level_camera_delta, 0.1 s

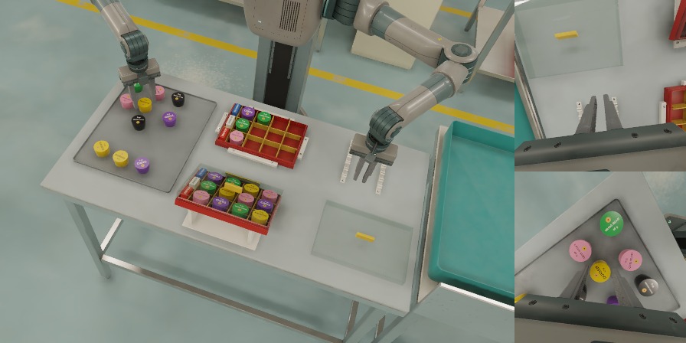R -303 1236 1157, 0 100 0, 88 0 48, 56. L 429 1175 830, 0 100 0, -95 0 31, 17. Base. Camera 1277, 7 81 58, 100 -8 0

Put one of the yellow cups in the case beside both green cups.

R500500499500500500497 L500500500500500500500 B500500500
